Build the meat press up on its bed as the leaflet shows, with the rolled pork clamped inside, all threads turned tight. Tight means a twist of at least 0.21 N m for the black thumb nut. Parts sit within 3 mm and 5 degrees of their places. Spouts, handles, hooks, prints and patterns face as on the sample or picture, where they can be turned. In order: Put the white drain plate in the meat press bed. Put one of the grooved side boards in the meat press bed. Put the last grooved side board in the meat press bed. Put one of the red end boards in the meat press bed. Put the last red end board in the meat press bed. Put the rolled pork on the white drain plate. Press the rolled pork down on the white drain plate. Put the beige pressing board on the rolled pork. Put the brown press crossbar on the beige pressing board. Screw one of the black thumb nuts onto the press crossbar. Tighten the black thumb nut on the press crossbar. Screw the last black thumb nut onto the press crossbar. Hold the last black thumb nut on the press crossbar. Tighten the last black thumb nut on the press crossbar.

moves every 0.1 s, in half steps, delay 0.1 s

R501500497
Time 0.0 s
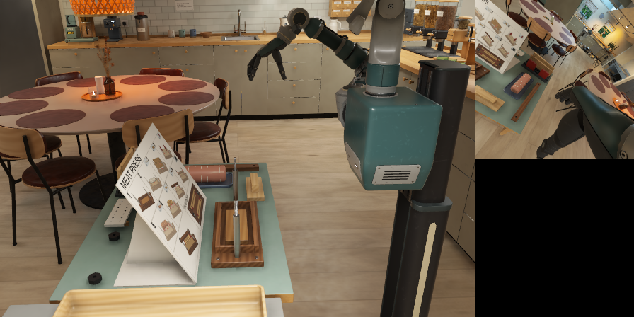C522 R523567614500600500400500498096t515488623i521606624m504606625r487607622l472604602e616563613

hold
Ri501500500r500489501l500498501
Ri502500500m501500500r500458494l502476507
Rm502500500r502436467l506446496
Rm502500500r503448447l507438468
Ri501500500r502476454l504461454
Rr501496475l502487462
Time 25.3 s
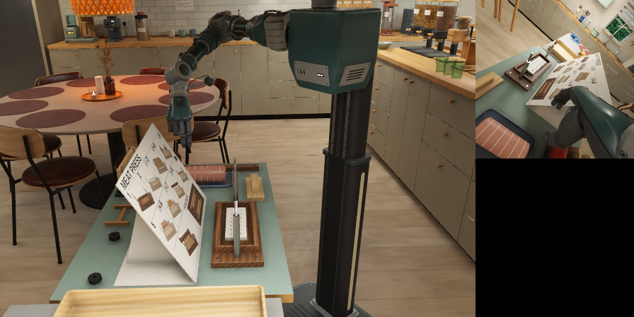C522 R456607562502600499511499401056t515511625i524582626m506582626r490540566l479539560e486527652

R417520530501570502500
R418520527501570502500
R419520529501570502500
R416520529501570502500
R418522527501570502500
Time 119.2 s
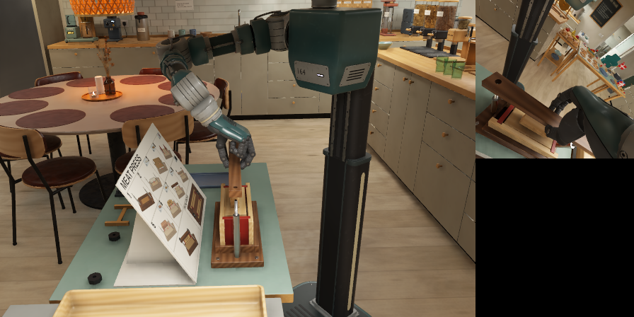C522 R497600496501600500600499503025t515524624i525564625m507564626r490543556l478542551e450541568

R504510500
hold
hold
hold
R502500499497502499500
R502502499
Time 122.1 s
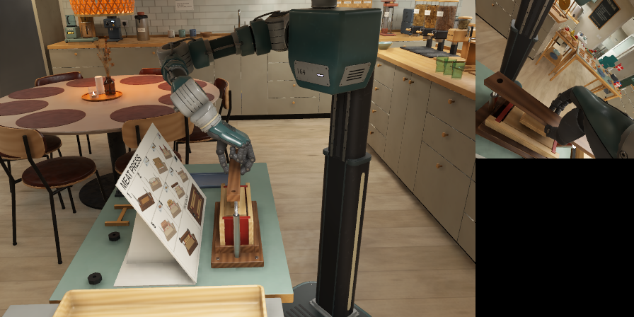C522 R497603495502600497600498503025t516524624i524564626m506564626r490543556l478542551e451544570

R503502498506500501500
R503504501503500501500
R503506501
R503508501t501519495
R503506498
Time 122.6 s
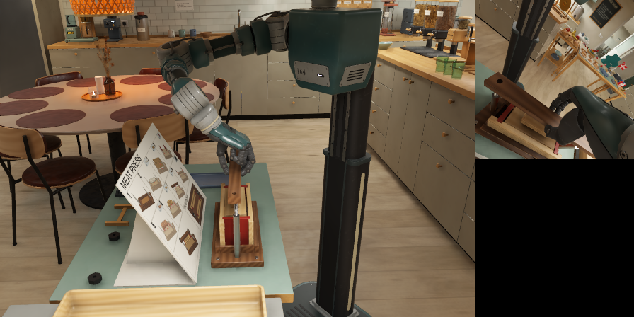C522 R497604495502600500600498504025t516524624i524564626m506564626r490543556l478542551e451543568

R502506499
hold
hold
R502504499
R502502499
R502500499t500518495m499491497
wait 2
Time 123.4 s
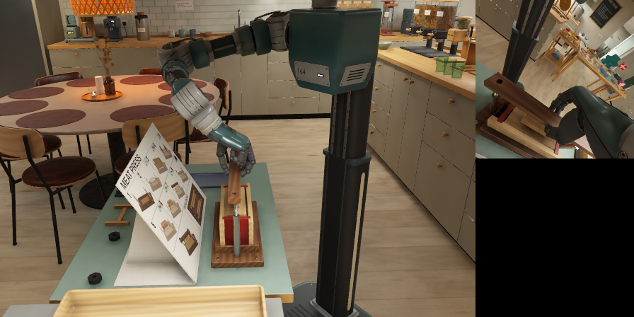C522 R497604495502600500600498504025t516524624i524564626m506564626r490543556l478542551e451544568

R504498500
hold
hold
hold
R503496501
hold
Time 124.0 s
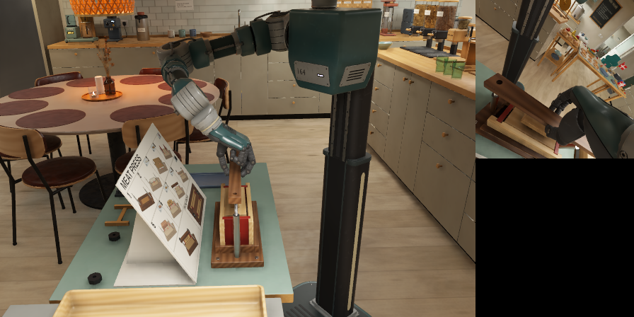C522 R497604495502600500600498504025t515524624i524564626m506564626r490543556l478542551e451544568

R503494501502498499500
hold
R503500501
R503504501
R503506501
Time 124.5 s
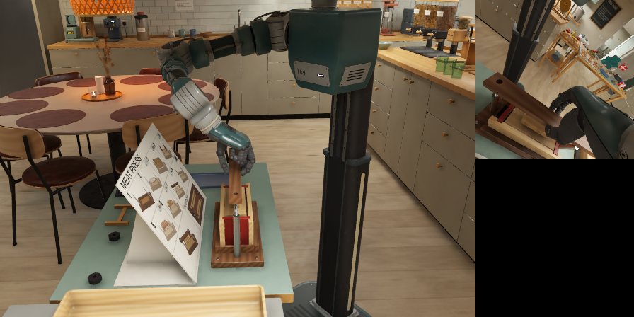C522 R497604495502600501600498505025t515524624i524564626m506564626r490543556l478542551e451544567

R503506501
R504504500
R503502498
hold
R502500499
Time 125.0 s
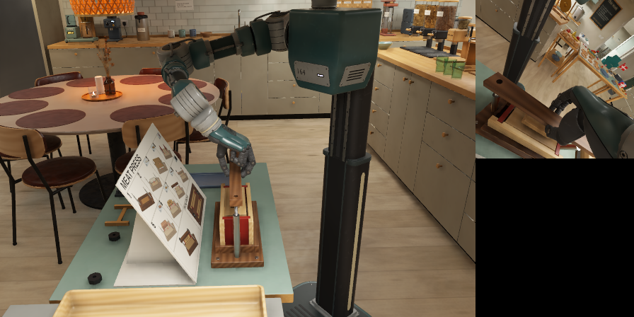C522 R497605496502600501600498505025t515524624i524564626m506564626r490543556l478542551e451544567

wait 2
R503496501
R503494501
R503490501
R503486501
R503488498
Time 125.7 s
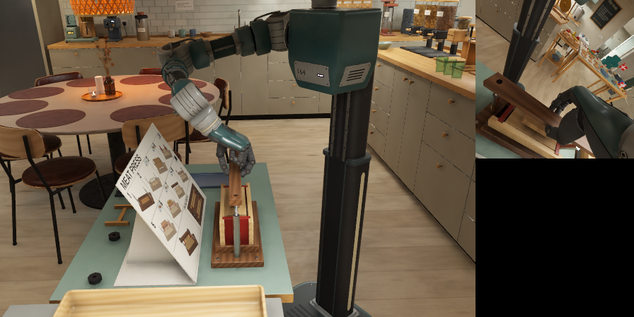C522 R497604496502600501600498505025t515524624i524564626m506564626r490543556l478542551e451544568

R503492498
hold
R503498501
hold
hold
hold
